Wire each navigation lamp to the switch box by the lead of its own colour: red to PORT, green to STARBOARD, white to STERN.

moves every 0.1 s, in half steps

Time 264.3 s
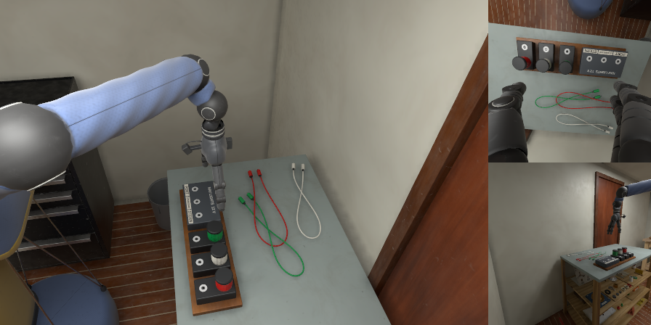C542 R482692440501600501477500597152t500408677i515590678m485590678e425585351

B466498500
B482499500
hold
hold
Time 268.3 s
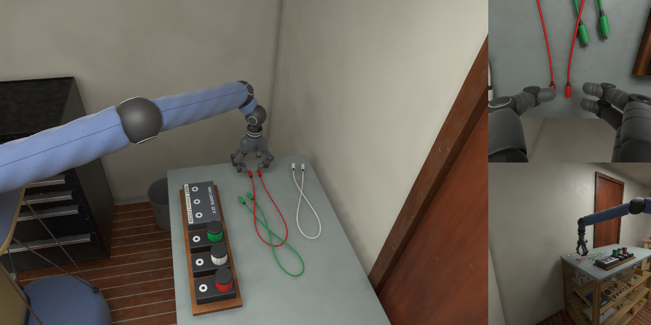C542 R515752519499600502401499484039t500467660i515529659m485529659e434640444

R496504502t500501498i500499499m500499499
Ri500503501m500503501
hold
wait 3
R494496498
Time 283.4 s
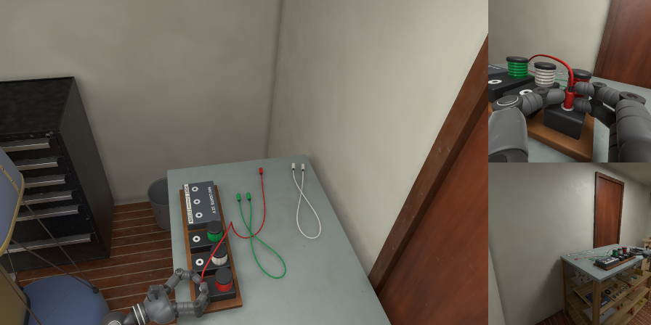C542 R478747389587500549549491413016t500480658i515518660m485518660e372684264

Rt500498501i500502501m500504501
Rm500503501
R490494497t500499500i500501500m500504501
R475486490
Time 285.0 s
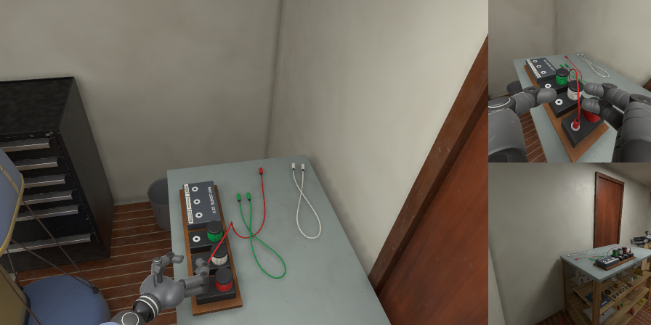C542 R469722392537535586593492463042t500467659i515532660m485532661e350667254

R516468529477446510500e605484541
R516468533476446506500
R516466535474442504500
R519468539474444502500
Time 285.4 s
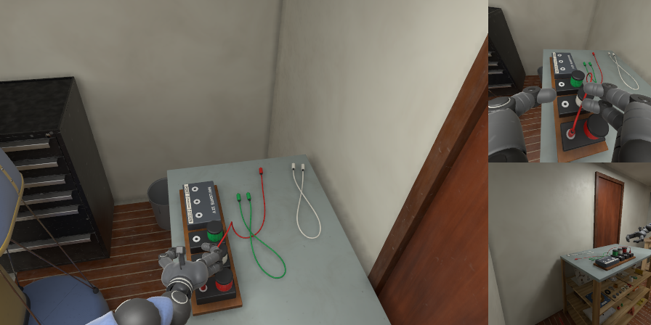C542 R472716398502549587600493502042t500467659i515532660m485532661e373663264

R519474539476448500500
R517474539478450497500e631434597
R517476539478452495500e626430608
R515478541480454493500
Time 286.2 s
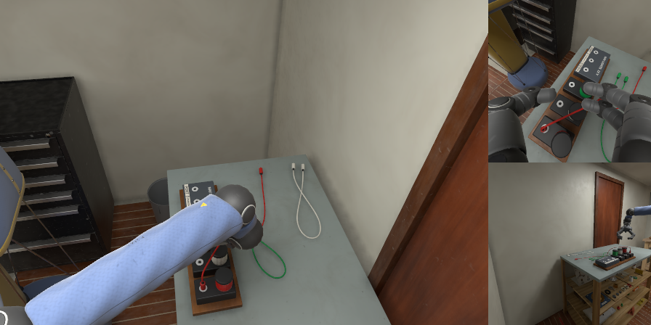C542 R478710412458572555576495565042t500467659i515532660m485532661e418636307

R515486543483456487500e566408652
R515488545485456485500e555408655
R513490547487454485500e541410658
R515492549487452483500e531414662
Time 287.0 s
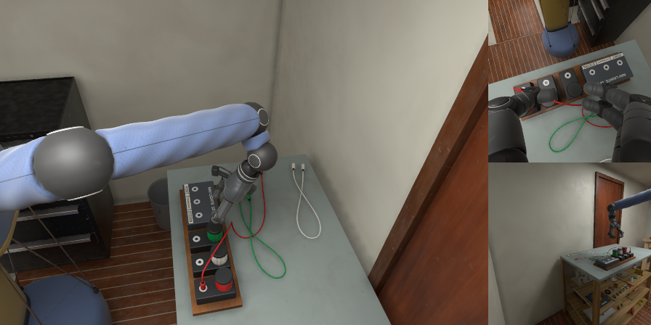C542 R486709431456589509514497599042t500467659i515532660m485532661e431601367

R520504565498434470500e481446611
R518508565502434470500e491474569
R520512565506434470500e495488538
R520516565510434469500e501500516
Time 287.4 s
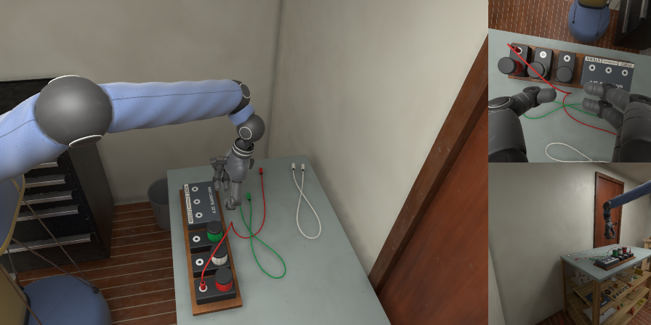C542 R491711444476597493466498594042t500467659i515532660m485532661e427592383

R518522565514430473500e512522493
R519522567516430477500e521538479
R521528567517428481500e525544482
R520532565517426485500e527552488
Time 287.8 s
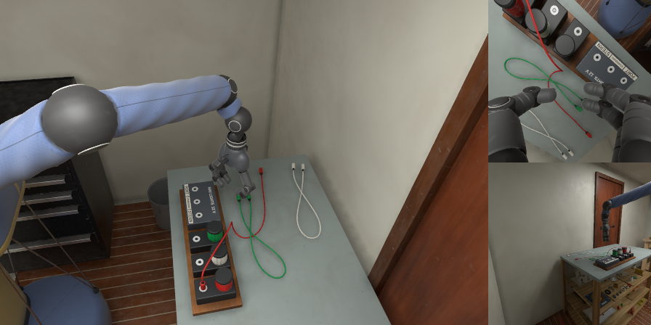C542 R497716458495600495423499564042t500467659i515532660m485532661e430596382

R520538565515422491500e530558502
R520544565512422495500e531564518
R523554569508426497500
R523566569504432498500e527560566
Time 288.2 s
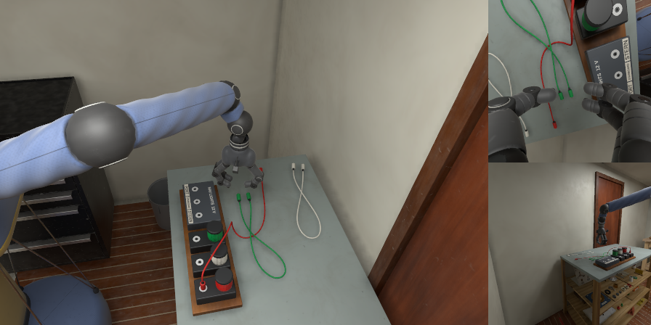C542 R502726472499600502401499513042t500467659i515532660m485532661e435607387

R518574565502448498500e528572564
R514580555502466498500
R509576540502484498500
R506566524
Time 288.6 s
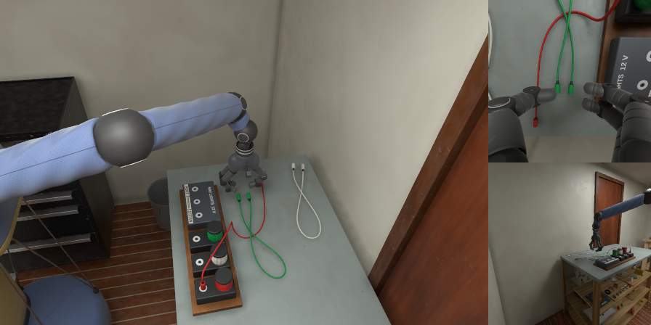C542 R506743483499600502401499485042t500467659i515532660m485532661e440620399

R501550512
R496534506
R496516504
hold
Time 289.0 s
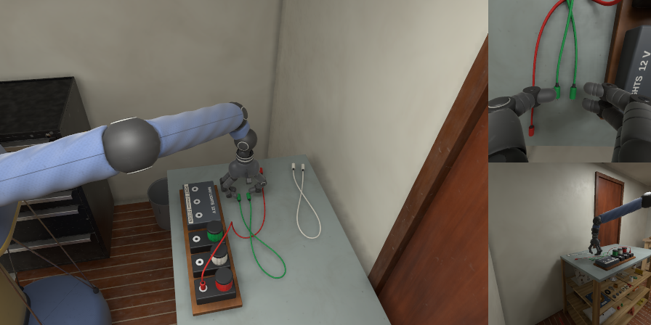C542 R507751485500600503401500485042t500467659i515532660m485532661e441625401

hold
hold
R492508499500498500500t500508500i500495500m500494500
R486518497500494500500
R486530497500494500500i500495500
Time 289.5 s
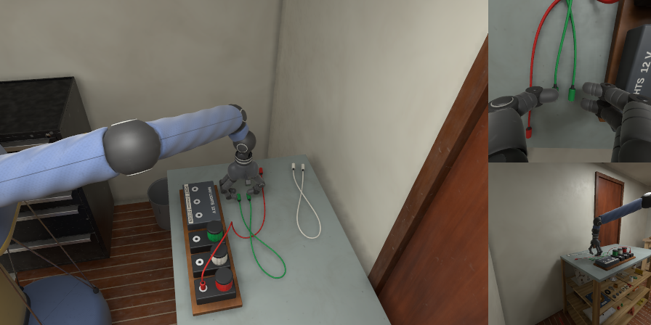C542 R505754484500600503401500483033t500473659i515528660m485528661e442626400

R488538499500494500500t500499500i500499500m500499500
R492542499t500501498i500497498m500497498
R494540500t500499500i500497500m500497500e510544503
R496534500t500502499i500496499m500496499e510546501
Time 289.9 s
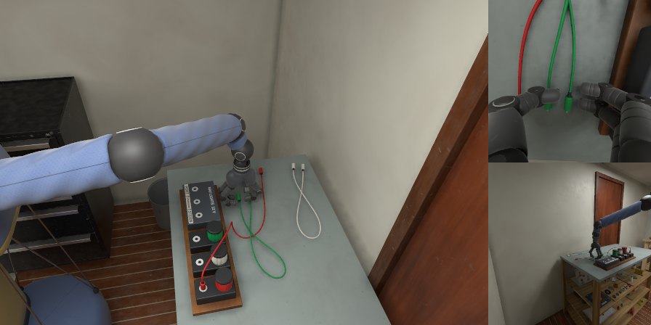C542 R504762484499600503402500480028t500474658i515525659m485525660e443632400

R496526502t500508496i500492497m500492497e508540501
R497512510t500502499i500498499m500498499e505528512
R494504524500498500500t500505499i500496499m500495499
R492500531t500495504i500503502m500504502
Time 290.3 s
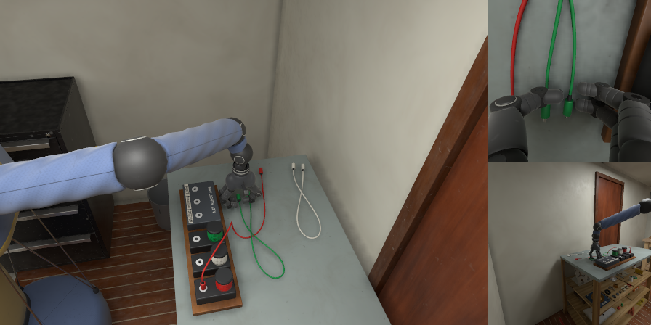C542 R504766486500600503402500480019t500479655i515520658m485520658e444637401

R492500531t500495504i500503502
R495502518t500493505
R498504506
R498508496
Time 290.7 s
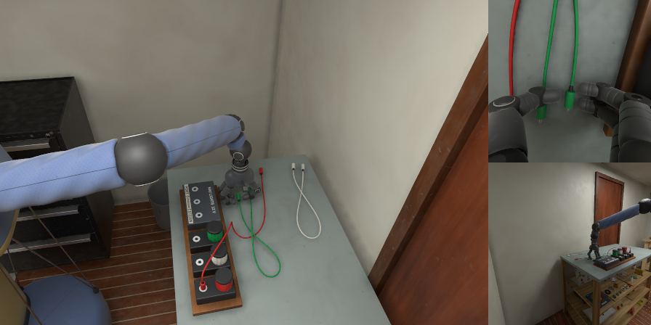C542 R503766489500600503402501480026t500475659i515523660m485523660e444637404

R498510496t500497502
R498510496i500501501
hold
hold
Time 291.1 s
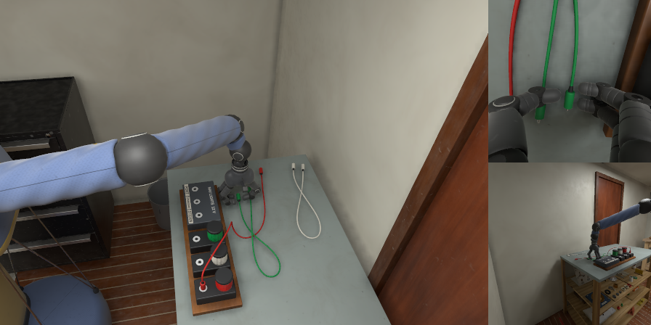C542 R503766489500600503402501480026t500475658i515523659m485523660e444638403

R498506498t500504501i500496501m500495500
R498502498t500505500
R498502498i500496501
Rt500504500i500496500m500495500
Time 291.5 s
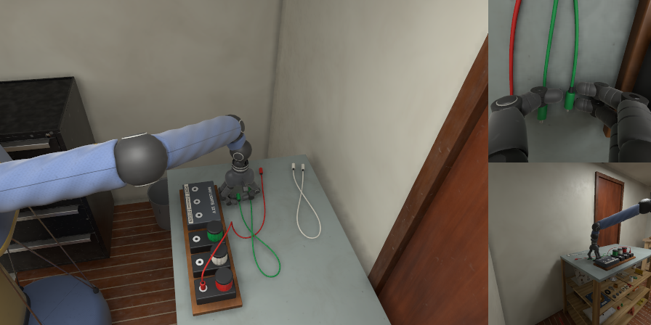C542 R503766489500600503402501480019t500478658i515519659m485519660e444637403

Ri500496500m500495500
Rt500503500i500496500m500495500
Rt500504500i500496501m500495500
Rt500504500i500496501m500499500
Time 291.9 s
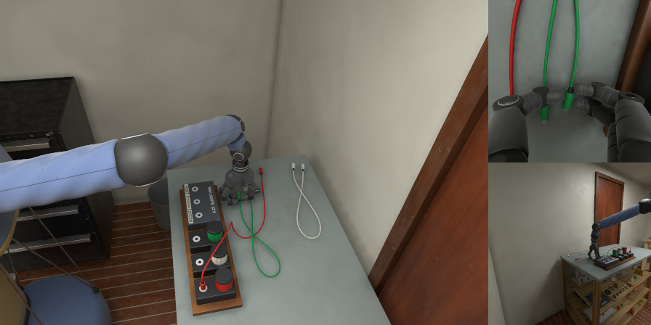C542 R503766489500600503402500480012t500481658i515515659m485514660e444637403

Rt500499500i500496501m500501500
Rt500500499i500500501m500499500
R498502500t500506497i500496498m500494497
Rt500513494i500492496m500489495
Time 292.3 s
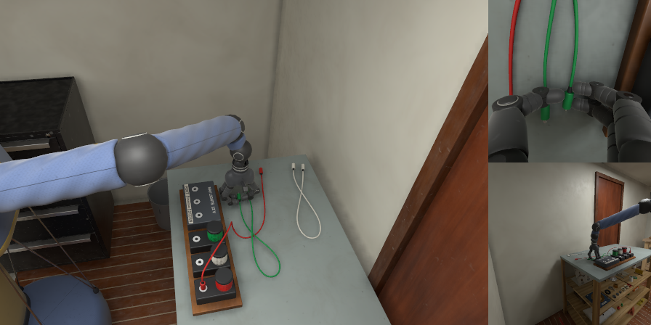C542 R503766489500600503402500480010t500481658i515513660m485514660e444637403

Rt500517491i500488493m500486492
hold
Rm500486493
hold
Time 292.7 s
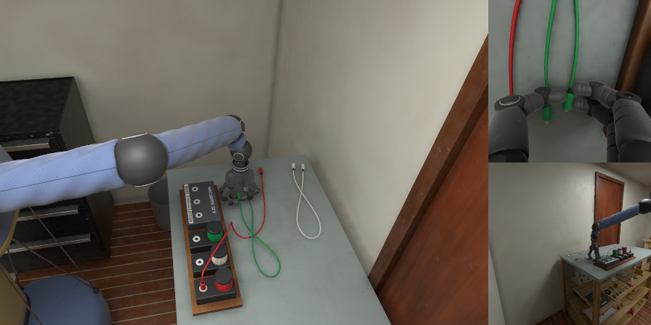C542 R503766489500600503402500480007t500483657i515512659m485513660e444638403

Ri500488494
hold
hold
R496492500
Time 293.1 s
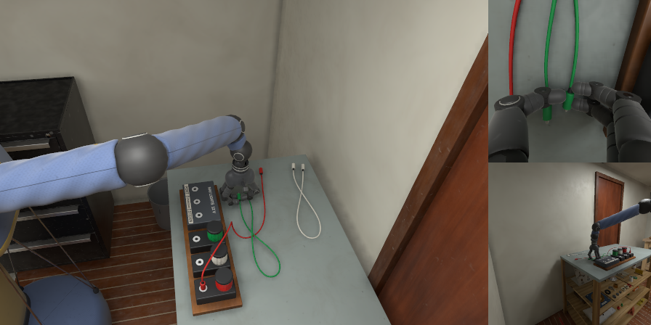C542 R503766489500600503402500480007t500483657i515512659m485513660e444638403

R496480500
R498464500
R498454500
R498454500
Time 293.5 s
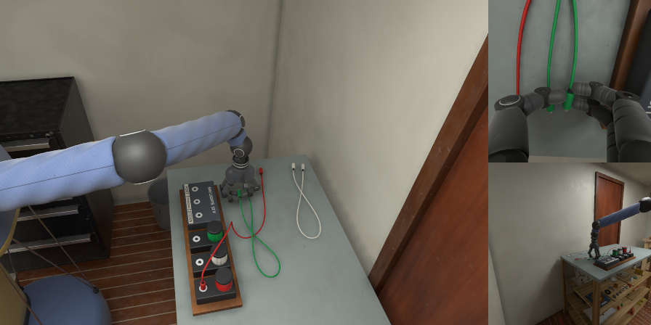C542 R503762489500600503402500480007t500483657i515512659m485513660e443634402

R498462500
R498476502
R498488502
R496496502
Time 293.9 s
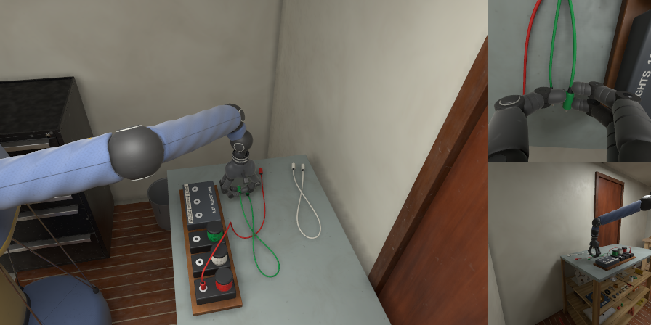C542 R503755489499600503402500480007t500483657i515512659m485513660e443631402

hold
hold
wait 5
R496480498
R496458496
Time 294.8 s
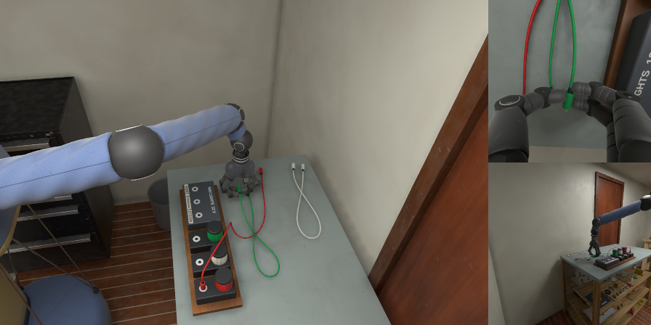C542 R503754489499600503402500480007t500483657i515512659m485513660e443630401

R491436493500496500500
R487424485500488500500
R480414473498470500500e481434479
R471414460498450500500e476424472
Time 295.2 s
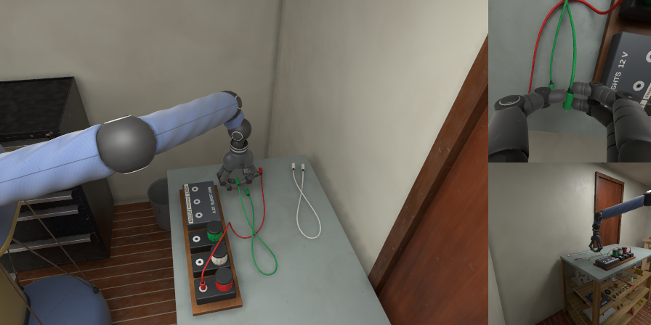C542 R501740485499600503405500469007t500483657i515512659m485513660e440619396

R462418448498434500500e473424460
R458430439498426500500e471428450
R453442433500424502500e474442440
R451450429498424502500e479462429
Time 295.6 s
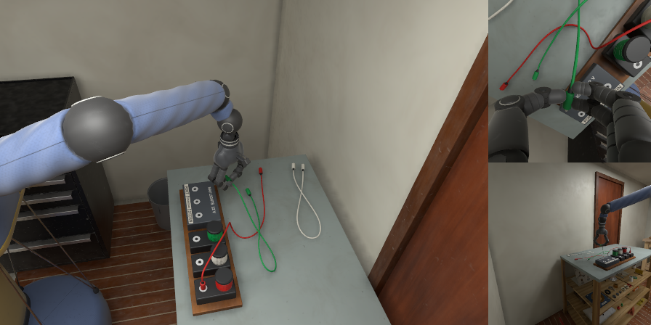C542 R492725472499600502433501426007t500483657i515512659m485513660e433603384

R449462425498424502500
R445470426498424498500e479474423
R445480430495428488500e478484417
R450488437492436476500
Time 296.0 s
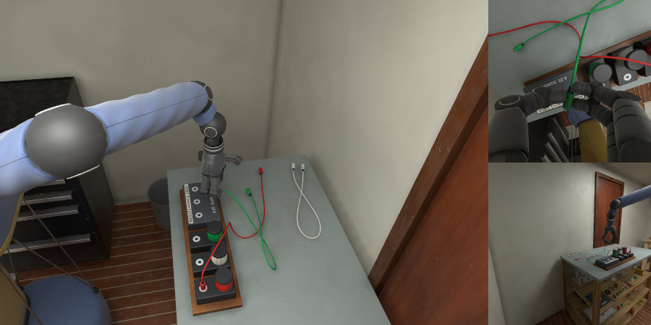C542 R482718456503600500482501402007t500483657i515512659m485513660e428596366

R456496449494446464500
R461500459497454456500
R465506462501462452500e484520407
R468508464505468450500e491540400
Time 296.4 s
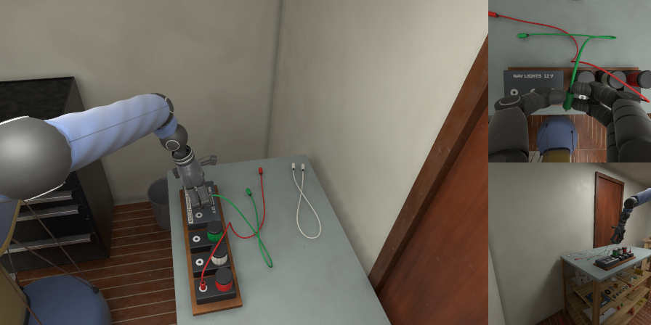C542 R475718447529596502514498401007t500483657i515512659m485513660e421592349

R470514464506474447500e497560400
R472516468508480447500e502574408
R474518474510488447500
R476518476510494447500
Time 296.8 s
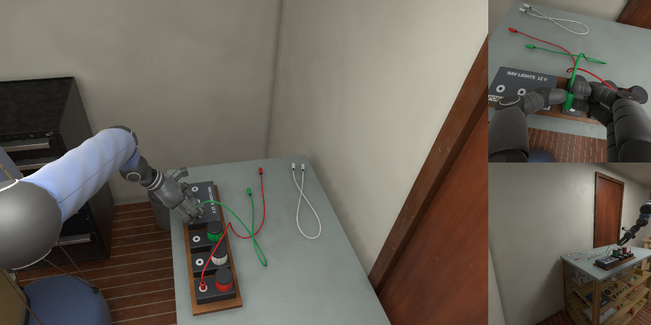C542 R470722439564575516530494405007t500483657i515512659m485513660e421605332

R479522481511496449500
R483524483511498451500
R487522485511500457500e535566514
R491516491508502469500e529550518
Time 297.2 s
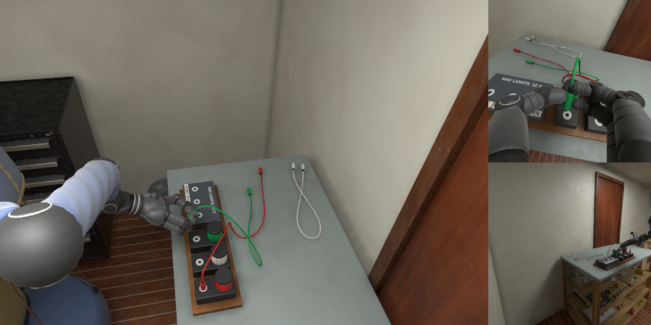C542 R467726435585548522530491405007t500483657i515512659m485513660e427616332

R494514498506500476500e526570498
R494512500505500478500e522608470
R494512496505502480500e514612467
R492512497505502480500e513586485
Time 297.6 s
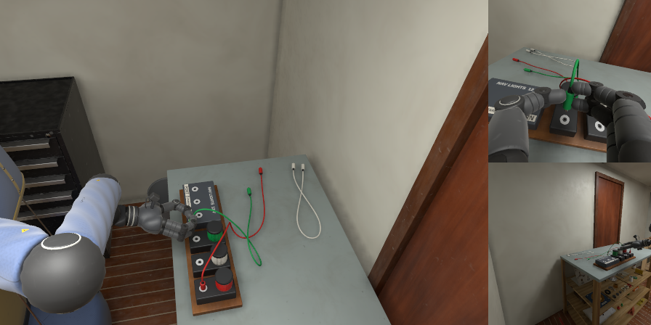C542 R467729433591533524528490405007t500483657i515512659m485513660e431634329

R490516501508500469500e526570522
R490526501509500459500e535574550
R496538504509500461500e534584554
R506542502508500467500e527584544
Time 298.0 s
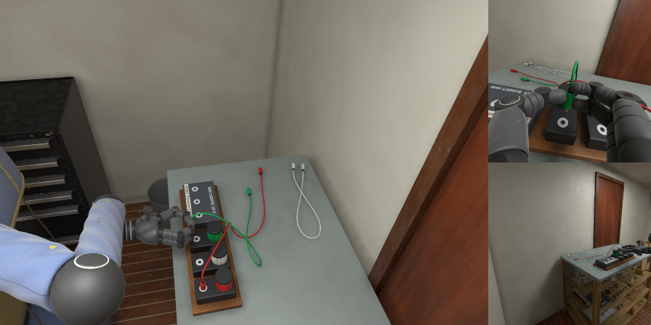C542 R467732432596513524526489404007t500483657i515512659m485513660e436651333

R506542504505500480500e521560539
R506532504e514528531
R504518504e505510522
Re503502510
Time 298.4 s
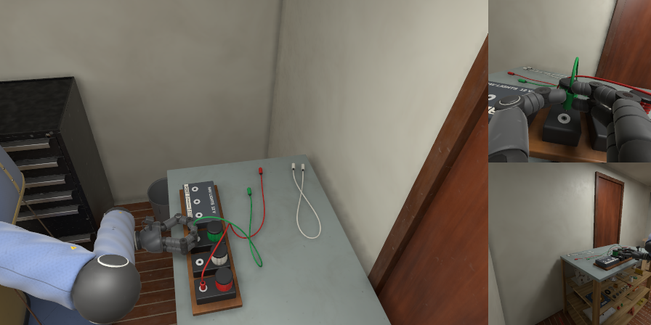C542 R469740433597501524524489404007t500483657i515512659m485513660e439659339

R498500502
hold
hold
hold
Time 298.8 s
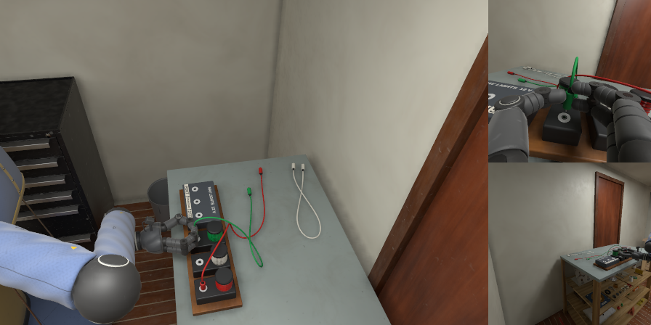C542 R469741433597501524524489404007t500483657i515512659m485513660e439660339

hold
hold
R496496504
hold
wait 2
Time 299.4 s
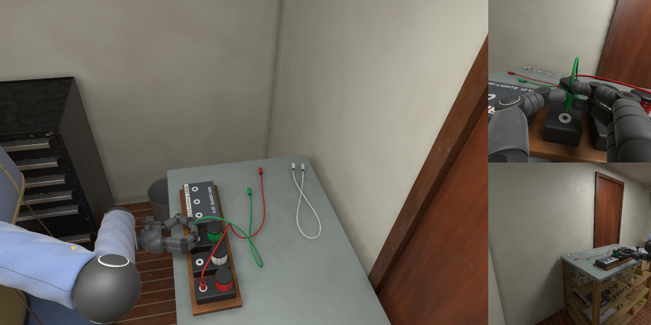C542 R469741433597501524524489404007t500483657i515512659m485513660e439660339

R496502500
R494508502
R494512502
R496510502
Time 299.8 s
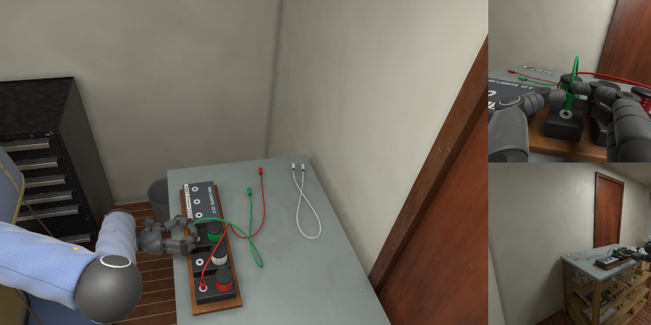C542 R468743433597501524524489404007t500483657i515512659m485513660e439661340

R496508502
R496504502
R500502502
R502502502
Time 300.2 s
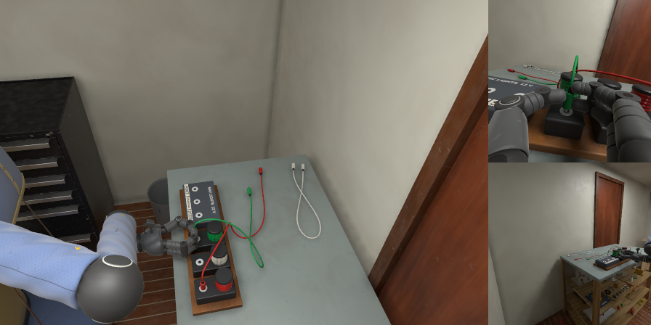C542 R469744433597501524524489404007t500483657i515512659m485513660e439663340

R500502504
R498502502
R496502502
R496502502
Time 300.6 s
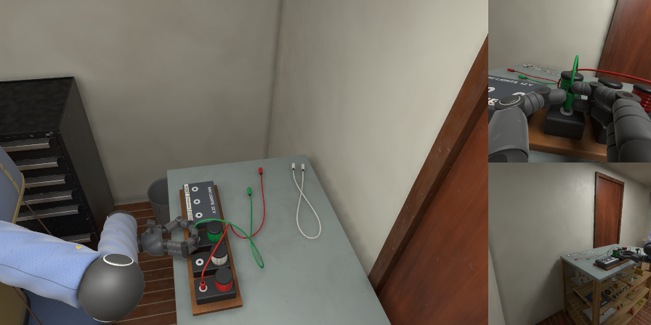C542 R469745433597501524524489404007t500484657i515512659m485513660e440663341

hold
hold
R496506500t500519488i500484491m500482490
R496510500t500520487m500481489
R496512500t500520487i500483490
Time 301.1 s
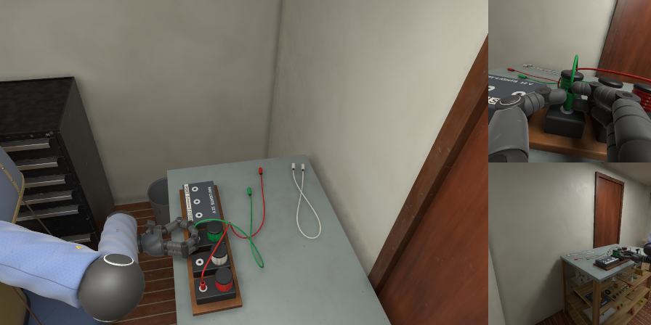C542 R469746433597500524524489404006t500484657i515512659m485514660e440663341

R496514502t500520487
R496516500
R498518500498500500500
hold
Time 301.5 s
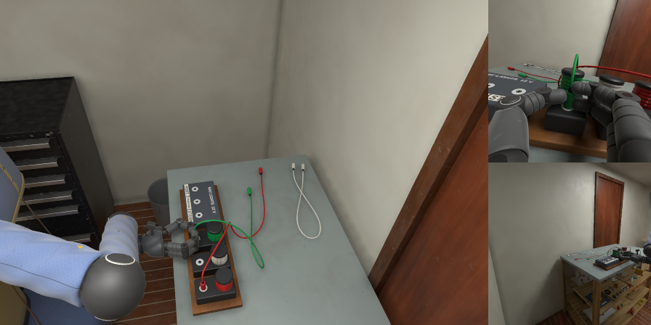C542 R469747434597500525525489404006t500485657i515512659m485514661e440664342

R496510500
R496506500
R494500500
R494500498
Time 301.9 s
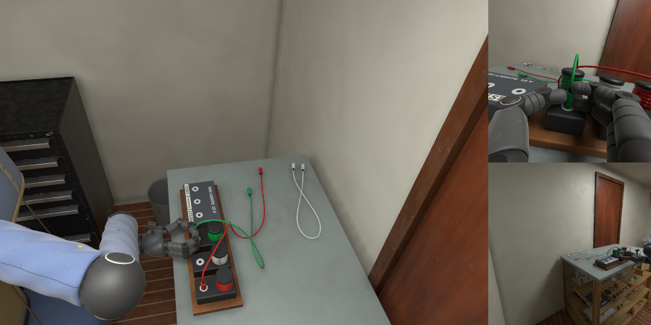C542 R469747434597501525525489404006t500485658i515512659m485514661e440664342

hold
R494500500
hold
Rt500520487i500483490m500480488
Rt500514491i500489493m500486491
Rt500503497i500499498m500497496
Rt500495501i500507501m500505499
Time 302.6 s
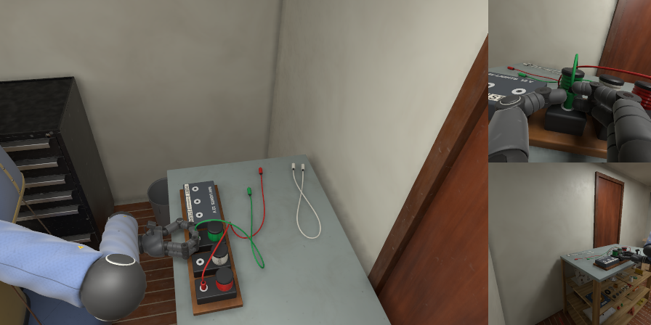C542 R469747434597501525524489404008t500484658i515513659m485515660e440664342

Rt500494501i500508501m500506499
Rt500494501i500508501m500506500
Rt500497501i500504500
Ri500501500m500503500
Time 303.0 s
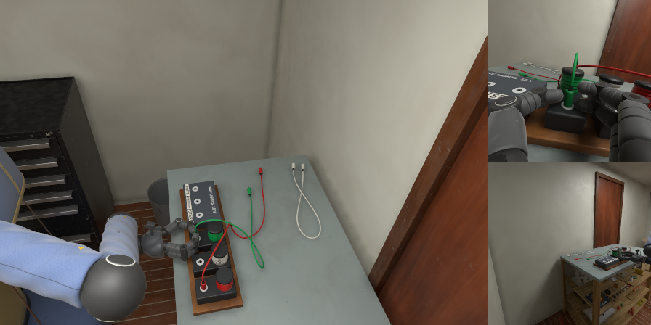C542 R469747433597501525524489404021t500478659i515521660m485521660e440665342

R496496500t500499500i500501500m500504500
R486488497498500504500
R474480496497500510500m500501500
R472470496495500522500m500498500
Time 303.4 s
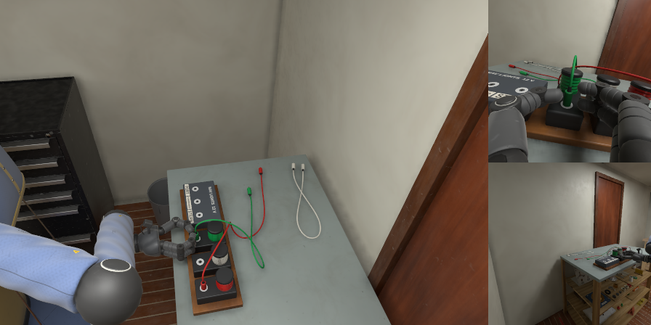C542 R466746433597505524525488404023t500477659i515522660m485524660e439663339

R476466498494500530500
R484464501492498535500e484416475
R490466503490498535500e487402489
R494464504490500535500t500495500i500505500m500505500e483390491
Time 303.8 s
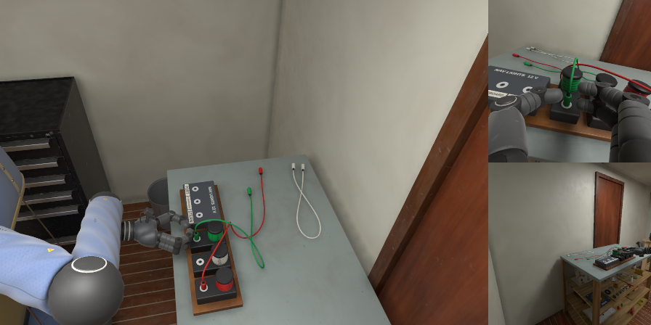C542 R463739432592531524529489405022t500477659i515522660m485522660e435649331

R496460506490502537500t500490500i500510500m500510500e465410456
R495456510490500537500e465438450
R495454514491500539500
R503454516491500543500
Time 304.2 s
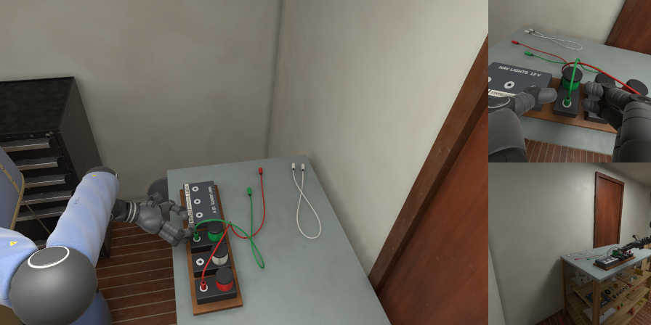C542 R463733433582553521530491405041t500468658i515531660m485531660e429632325

R511448517489500545500
R515446519489500547500
R521446521489502549500
R528446524488502553500e489450517
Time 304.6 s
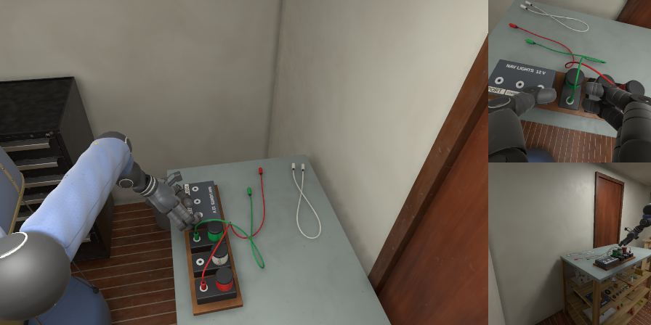C542 R467721437557581515532495405042t500467658i515532660m485532660e423619322

R532446528486502555500e500450536
R534448532486502555500e508446562
R538452535486502555500e512436585
R545452541488502553500e521448609
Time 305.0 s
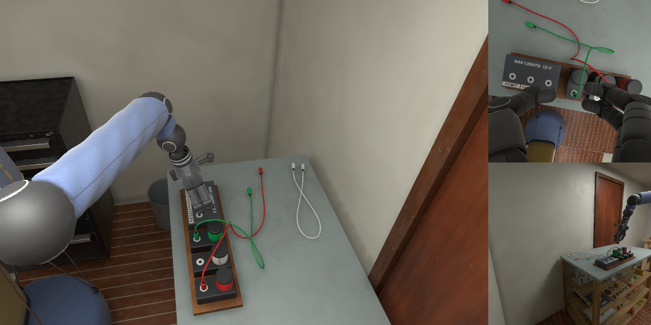C542 R475711443521598505533498406042t500467658i515532660m485532660e424606335

R551452549487504549500
R556460560491508539500e531476640
R565466574495516522500e525482639
R568476582496530506500e519490629
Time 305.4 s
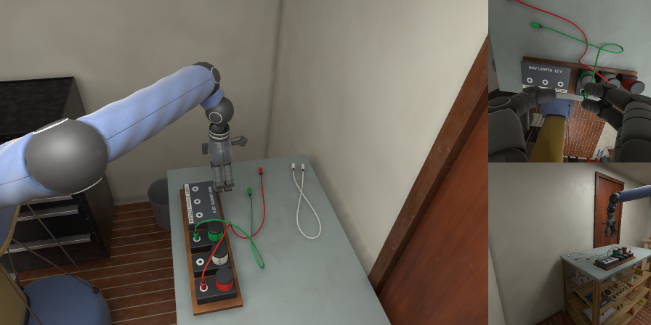C542 R488703456497600500524501403042t500467658i515532660m485532660e429600363

R564492580498552500500e510488622
R559508578500568498500e510496612
R553522573500576496500e518526595
R549536571500578496500e522540591
